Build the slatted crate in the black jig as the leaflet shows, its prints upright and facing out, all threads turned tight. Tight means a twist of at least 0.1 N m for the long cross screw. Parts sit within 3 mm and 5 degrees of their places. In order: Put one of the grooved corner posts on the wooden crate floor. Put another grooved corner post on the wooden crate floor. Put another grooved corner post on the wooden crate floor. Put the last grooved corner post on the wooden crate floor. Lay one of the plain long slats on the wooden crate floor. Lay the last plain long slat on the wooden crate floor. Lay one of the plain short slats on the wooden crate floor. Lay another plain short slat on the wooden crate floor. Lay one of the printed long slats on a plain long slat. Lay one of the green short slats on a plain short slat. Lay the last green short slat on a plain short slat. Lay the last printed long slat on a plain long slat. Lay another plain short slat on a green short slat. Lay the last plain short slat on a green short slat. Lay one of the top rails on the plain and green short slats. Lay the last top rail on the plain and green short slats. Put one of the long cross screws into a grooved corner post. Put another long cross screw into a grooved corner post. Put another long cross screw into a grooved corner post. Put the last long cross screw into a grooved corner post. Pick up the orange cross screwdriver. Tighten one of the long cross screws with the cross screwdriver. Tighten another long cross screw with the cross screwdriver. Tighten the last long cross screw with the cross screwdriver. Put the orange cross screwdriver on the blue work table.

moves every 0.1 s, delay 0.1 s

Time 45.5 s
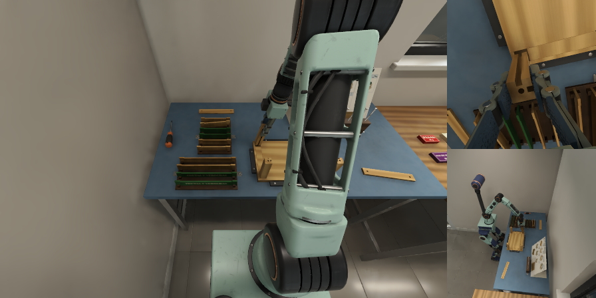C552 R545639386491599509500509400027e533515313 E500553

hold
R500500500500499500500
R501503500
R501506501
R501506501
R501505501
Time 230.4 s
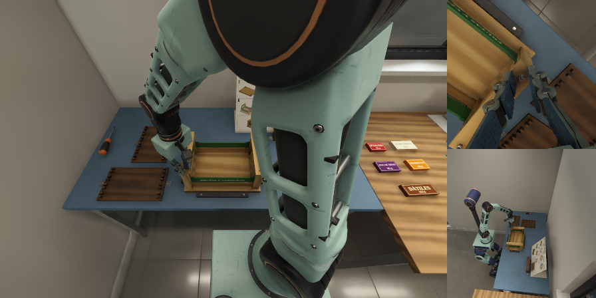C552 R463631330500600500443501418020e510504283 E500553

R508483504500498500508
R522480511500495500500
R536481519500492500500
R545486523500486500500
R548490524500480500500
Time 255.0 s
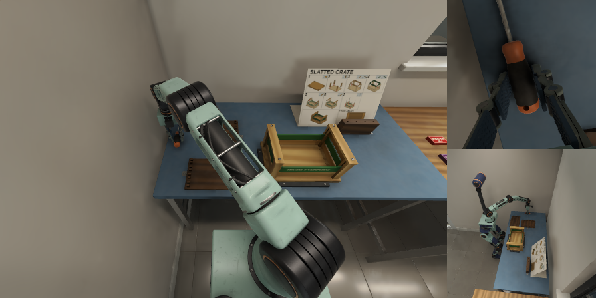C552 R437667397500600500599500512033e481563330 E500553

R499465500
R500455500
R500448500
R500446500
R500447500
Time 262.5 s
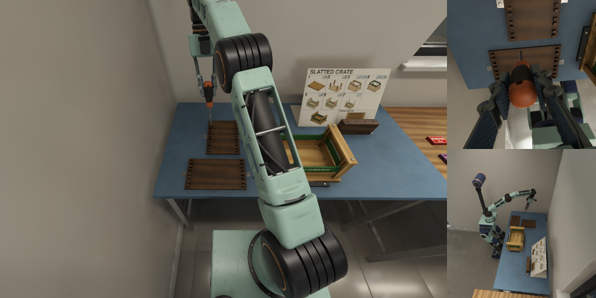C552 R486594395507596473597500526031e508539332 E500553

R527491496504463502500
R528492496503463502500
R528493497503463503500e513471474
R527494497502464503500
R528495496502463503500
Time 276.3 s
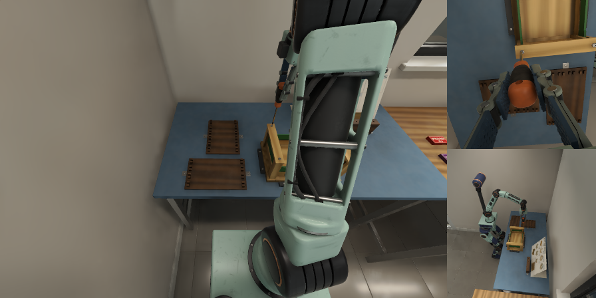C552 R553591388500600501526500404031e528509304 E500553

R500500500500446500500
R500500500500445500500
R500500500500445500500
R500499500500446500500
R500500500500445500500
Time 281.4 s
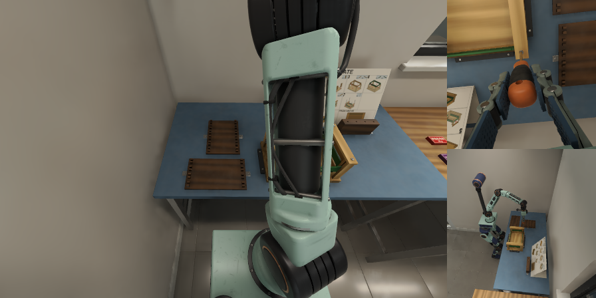C552 R553592388501600500401501483031e519513307 E500553

R500497500500456500500
R501499500500448500500
R500500500500445500500
R500499500500446500500
R500499500500446500500
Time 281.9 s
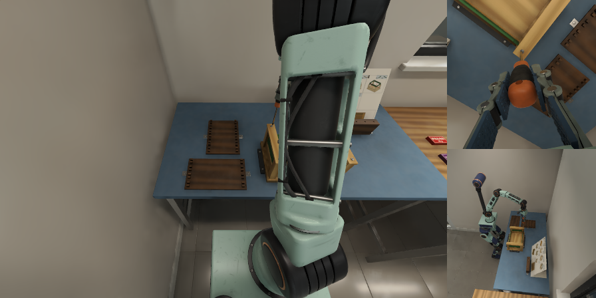C552 R553592388500600501448501415031e524511305 E500553

R500500500500446500500
R500500500500446500500
R500500500500446500500
R499500500500445500500
R500500500500445500500
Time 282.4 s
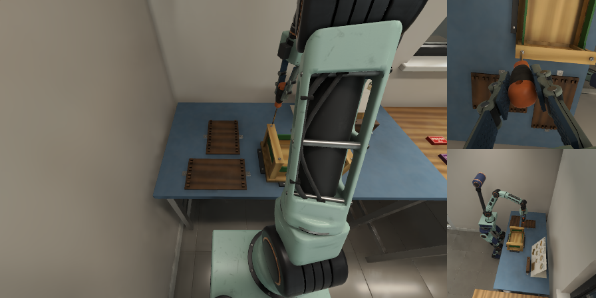C552 R553591388500600500546500411031e529509304 E500553

R500500500500447500500
R500500500500447500500
R500500500500446500500
R500499499500446500500
R500499500500446500500
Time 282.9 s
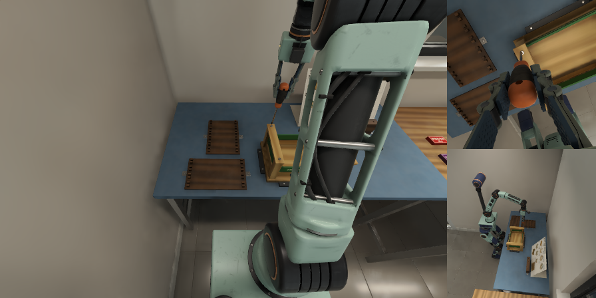C552 R553592388500600500600500492031e534509303 E500553

R500500500500446500500e503500499
R500501500500445500500
R500500500500445499500
R501499500500446499500
R500500500500445500500
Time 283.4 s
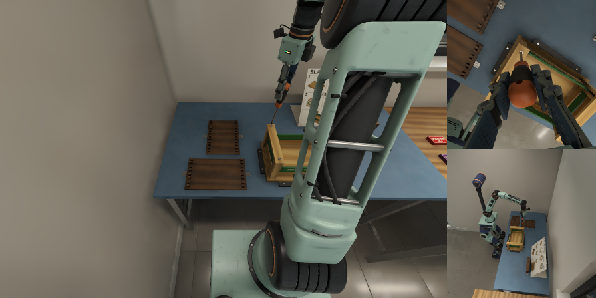C552 R553591388501600500559499580031e537509303 E500553

R500500500500447500500
R499500500500455500500
R500500499500468500500
R500500500500482500500
hold
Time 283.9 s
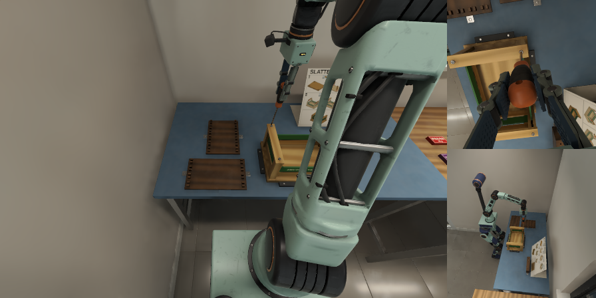C552 R553591388501600500484500599031e540508302 E500553

hold
hold
R499501500
R499502500
R499505500
R499506500500503500500
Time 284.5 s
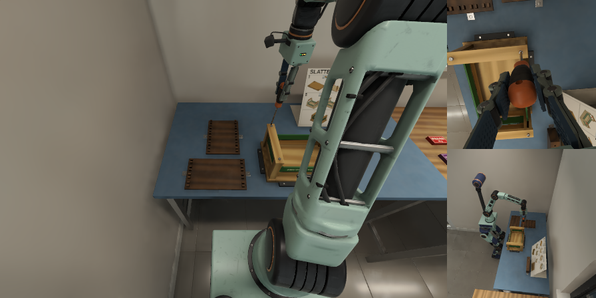C552 R553592388501600500482500598031e540508302 E500553

R500505500500523501500
R500505499500544501500
R499505500500554501500
R499505500499556500500
R499505500499556501500
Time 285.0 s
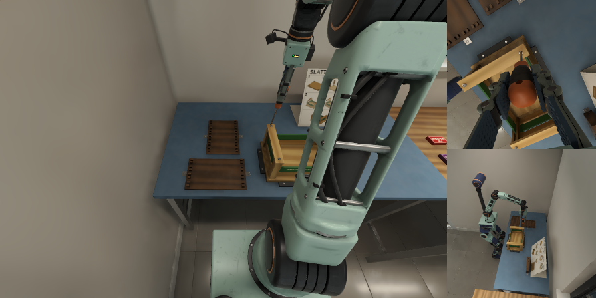C552 R553592388501600501535499594031e538508302 E500553

R499505500500556501500
R499505500500557501500
R499505501500556501500
R499505501500557501500
R499505500500557501500
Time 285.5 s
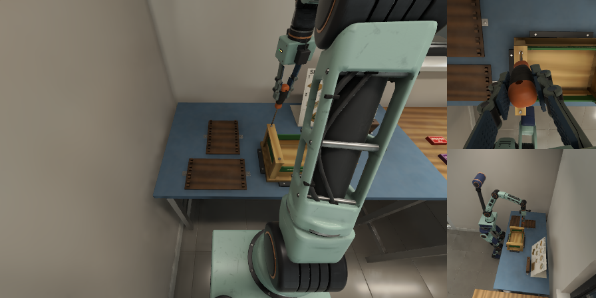C552 R553592388501600501598499517031e534509303 E500553

R499505501500556501500
R499505501501557501500
R499505501501557501500e489502502
R499505501501557501500e488502503
R499505501501556501500
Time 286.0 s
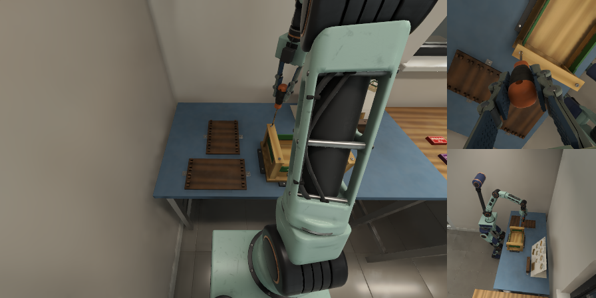C552 R553592388501600500564499423031e530509304 E500553

R499505501501556501500
R499505502501556501500
R499505502501556500500
R499505502501556500500
R500505501501554500500
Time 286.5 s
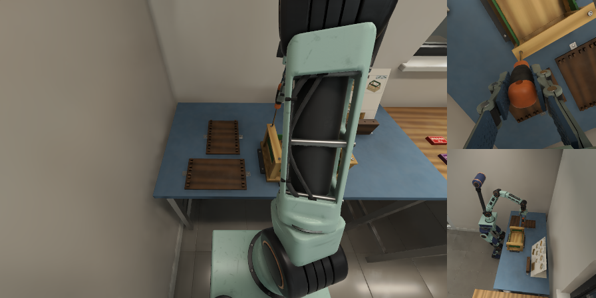C552 R553593388501600500465500406031e525511306 E500553

R500505501501546500500
R500505501501535500500
R500505501501519500500
R500505501500507500500
hold
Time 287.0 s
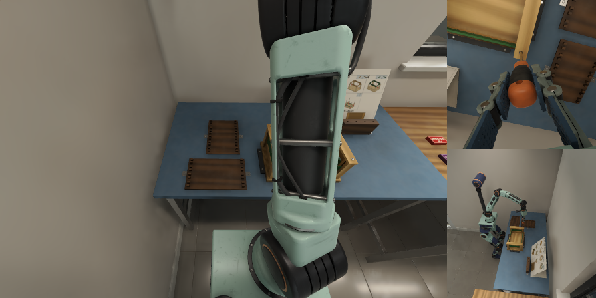C552 R553593388500600500412500452031e521512307 E500553

hold
R500505501501498500500
R500504501500496500500
R500499501
R500494500
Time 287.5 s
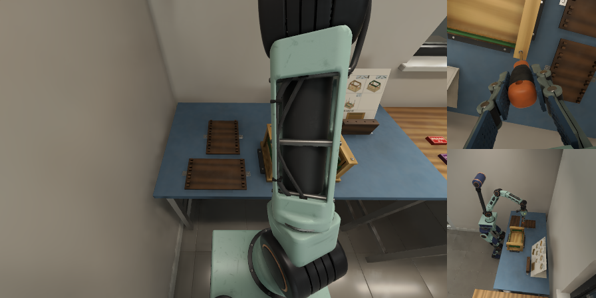C552 R553593388500600500413500451031e521512307 E500553

R501490496501501500500
R503490493501503500500
R503496495500503500500
R501502498
R500504500
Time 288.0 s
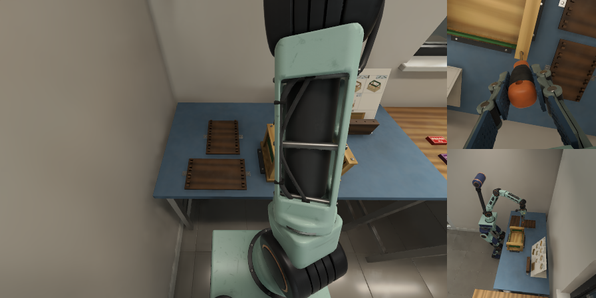C552 R553589386500600501412500453031e522510304 E500553

hold
hold
R499502504
R497504508
R497504507
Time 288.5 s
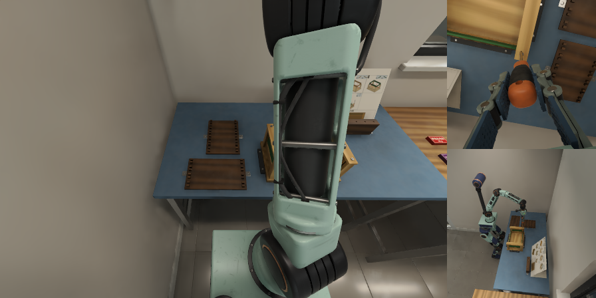C552 R553591387500600500412500453031e522511305 E500553

R498502504
R499503502
R499504501
R500505500
R500504499
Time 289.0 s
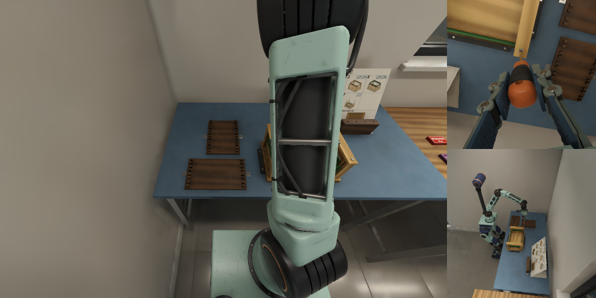C552 R552593389500600500412500453031e521512307 E500553

R501503498
R502503497500503500500
R502503497499521500500
R501503498499538500500
R500503499498539499500
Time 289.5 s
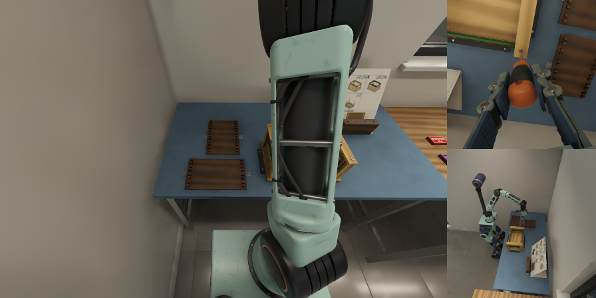C552 R553593388499600502407500464031e521512306 E500553

R500503499498529499500
R500503499498517500500
hold
R500503498499502500500
hold
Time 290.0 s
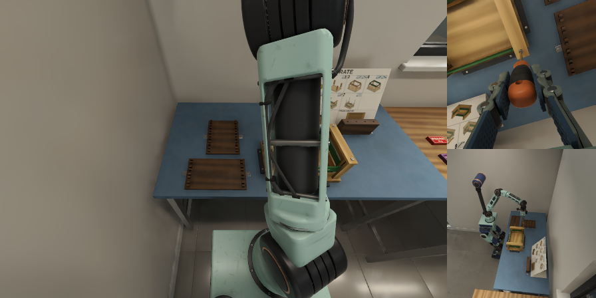C552 R553593388500600501400500508031e518513308 E500553

hold
R500499499498497500500
R500495499498491500500
R501494499499477500500
R501497500500462500500
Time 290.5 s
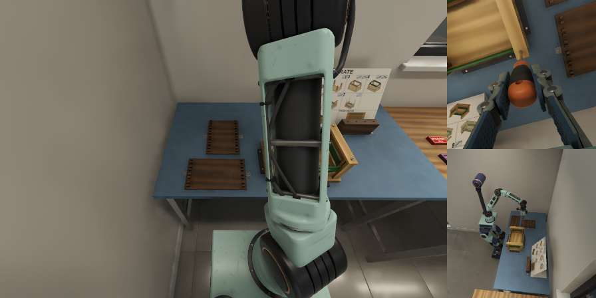C552 R553592388500600500400500503031e518513307 E500553

R500499500500455500500
R500500500500454500500
R500500500500455500500
R500500500500455500500
R500499500500455500500
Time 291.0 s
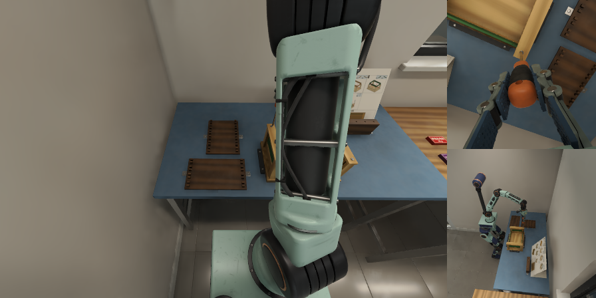C552 R553592388500600500428500431031e523511306 E500553

R500499500500456500500e505499498
R500500500500463500500
R499500500500472501500
R500500500500485500500
R500500500500494500500
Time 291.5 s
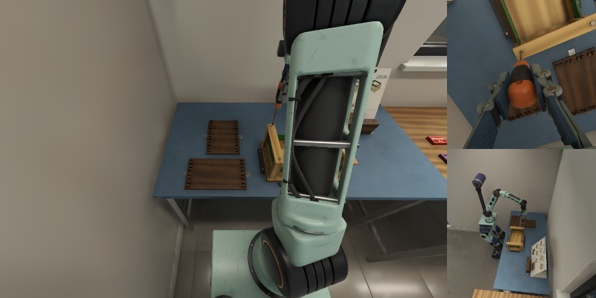C552 R553592388500600500492500400031e526510305 E500553

hold
hold
R499500500
R498502500
R498504500
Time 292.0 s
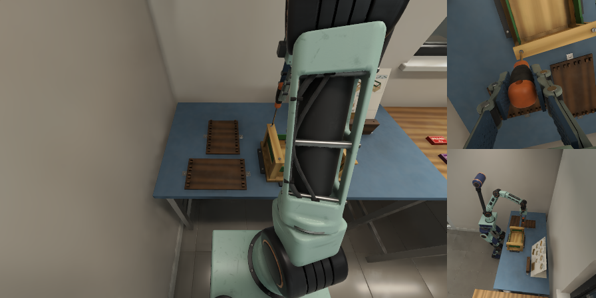C552 R552592388500600500497500400031e527510305 E500553

R500506500
R501504500
R502503500500504500500
R502503500500521500500
R501503500500538499500
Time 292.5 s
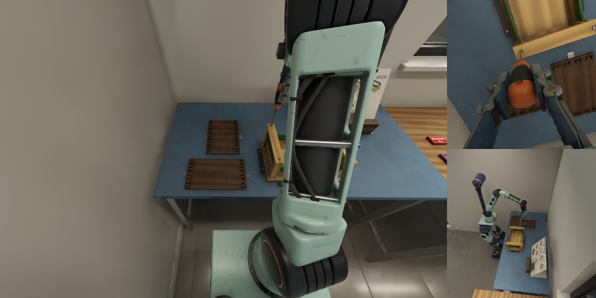C552 R552593388499600500491500400031e527510305 E500553

R501503500499539499500
R501503500499530499500
R501502500499517499500
R501502500500506499500
R501502499
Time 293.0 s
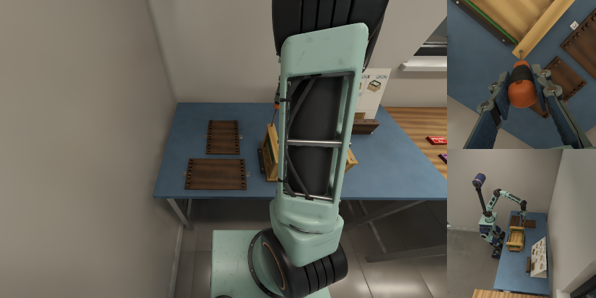C552 R552593388500600501443500418031e524511306 E500553

hold
R501502500499503499500
R501502500499521499500
R501502500499538499500
R501502499499539499500
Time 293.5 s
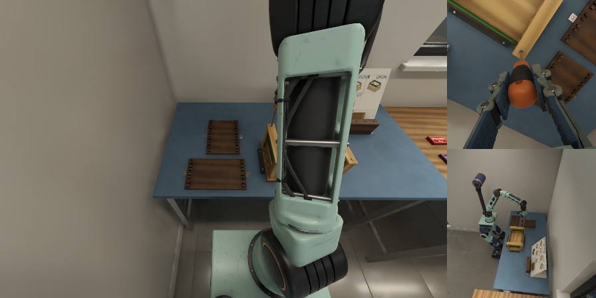C552 R553593388500600501427500431031e523511306 E500553

R500502499499531499500
R500502499499518500500
hold
hold
R500502499499515500500
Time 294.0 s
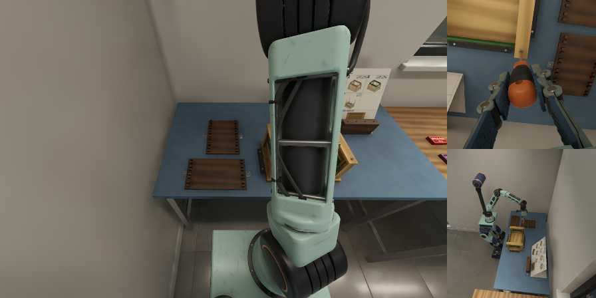C552 R553593388500600501408500462031e521512306 E500553

R500502499499529500500
R500502499499529500500
R500502500499522500500
R500502499499513500500
hold
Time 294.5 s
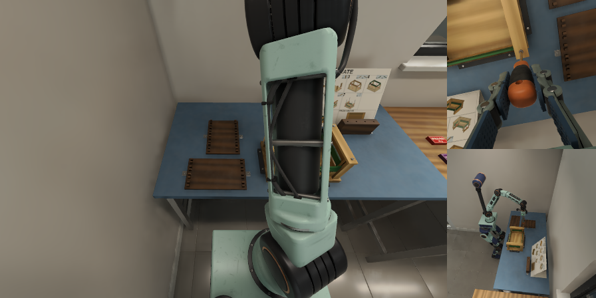C552 R553593388500600501400500499031e519512307 E500553

hold
R500502500499499500500
R500500500499497500500
R500491499499496500500
R500481499499494500500
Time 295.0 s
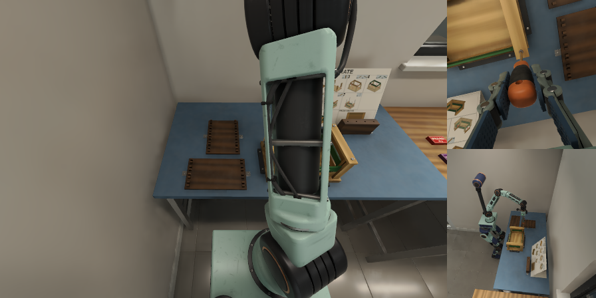C553 R553593388500600501400500497031e518513307 E500553

R501473499499489500500
R502472500500482500500
R505474500500474500500
R508477500500468500500
R513483501500465500500
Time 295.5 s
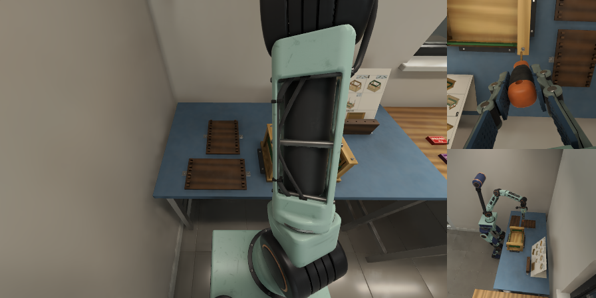C552 R554579388501600500406501465031e522511306 E500553

R517489500500464500500
R518495500500463501500
R518498499500462501500
R518500499501462500500
R517500499501461500500
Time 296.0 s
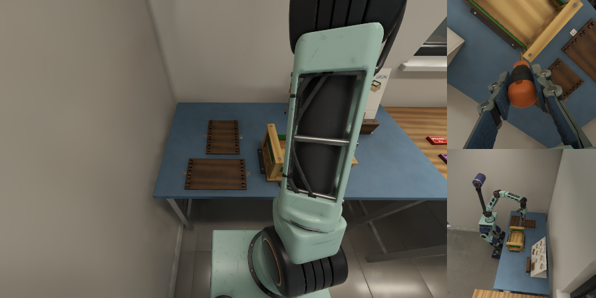C552 R563575388500600500450500413031e529511307 E500553

R517500500500462500500
R518500500500462500500e508502505
R517500500500463500500e508502504
R517500499501463499500
R518500499501462499500
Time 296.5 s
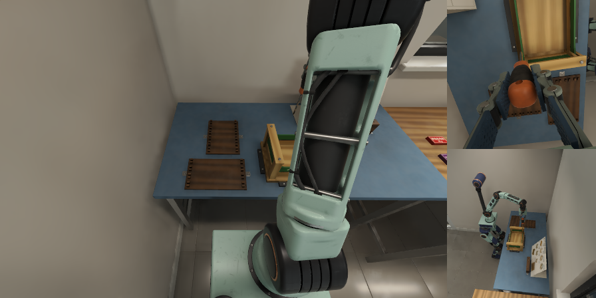C552 R573576387499600500519500402031e535512308 E500553

R518499500500462500500
R517500500500462500500
R518501500500461500500
R517500499500462500500
R517500500500463500500
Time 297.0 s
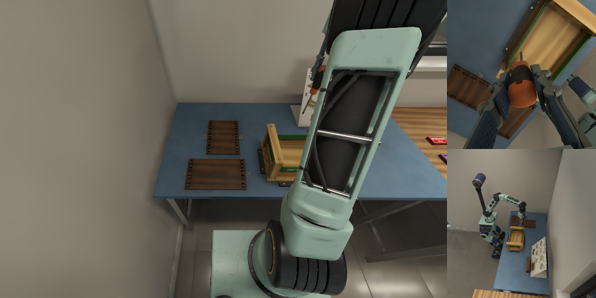C552 R582576387499600500579501439031e542513309 E500553

R517500500500462499500
R518500499500462499500
R518499499501462500500
R518500499500461500500
R518500500500461500500
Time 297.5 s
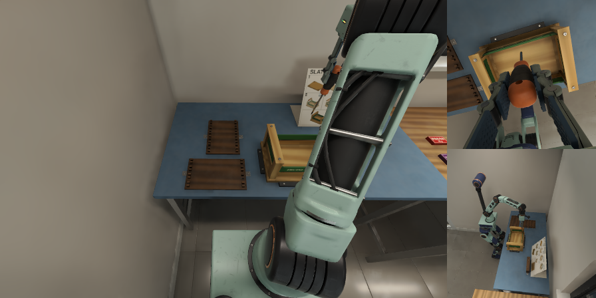C552 R592576387500600500600500506031e549515311 E500553

R517500500500462500500
R517500499500463500500
R517499500501462500500
R517500500501462500500
R518500499500462499500
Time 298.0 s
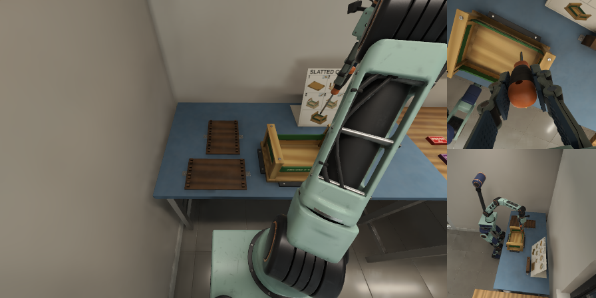C552 R601576387500600500571500570031e557518312 E500553

R518500499500462499500
R517500500500462500500
R517500500500462500500
R518500500500462500500
R519500500501463500500
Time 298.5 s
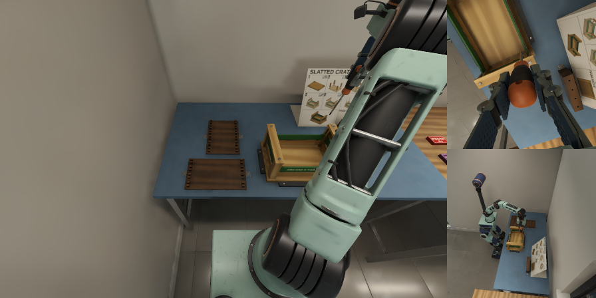C552 R611576387500600499508501600031e564523314 E500553

R521503500501464500500
R519508499500464500500
R515515500500467500500
R509521500500473499500
R505523499501480499500
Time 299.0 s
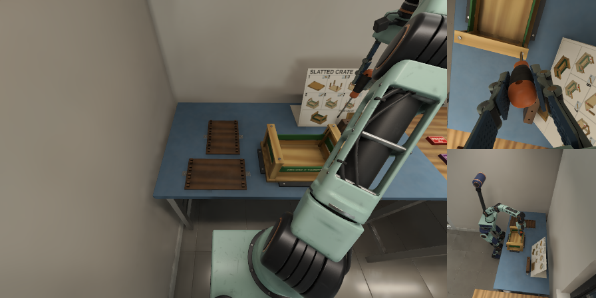C552 R620580387500600500446500584031e573529315 E500553

R502521500501487500500
R501519500500493500500
R501512500500497500500
hold
hold
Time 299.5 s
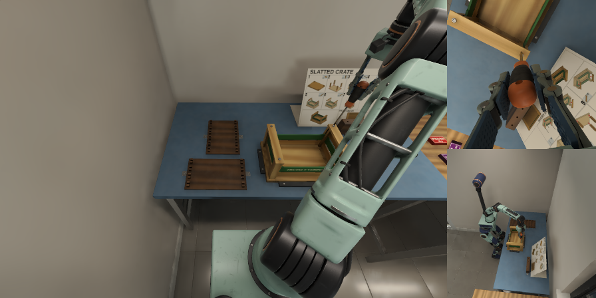C553 R621590387500600500432500573031e573527313 E500553

hold
R502501502
R505503504
R505504504
R503503503
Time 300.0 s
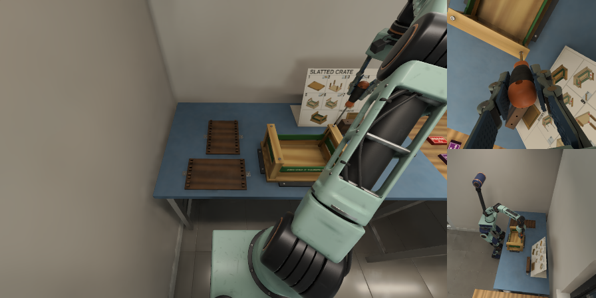C552 R623591388500600500432500573031e574528314 E500553

R501503501
R500504500
R500505500
R500504500
R498503499
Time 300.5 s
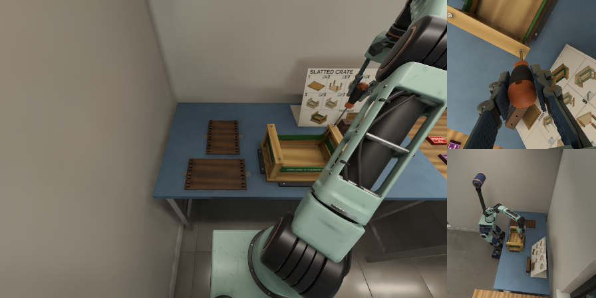C552 R623592388501600501432500573031e574529315 E500553

R498503498499503501500
R498503498499523501500e495501504
R499503499499545501500
R499503500499555501500
R499503500499557501500
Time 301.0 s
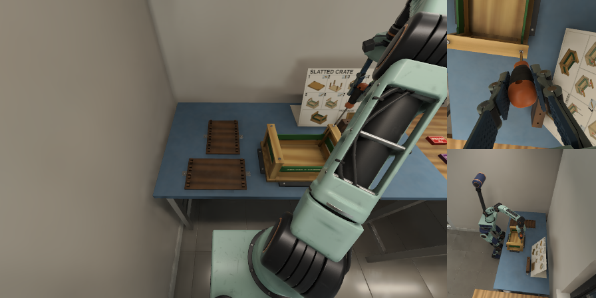C552 R623592388501600501470500595031e572528315 E500553

R499503500500557501500
R499502500500558501500
R499502500500557501500
R499502501500558501500
R499502501500558501500
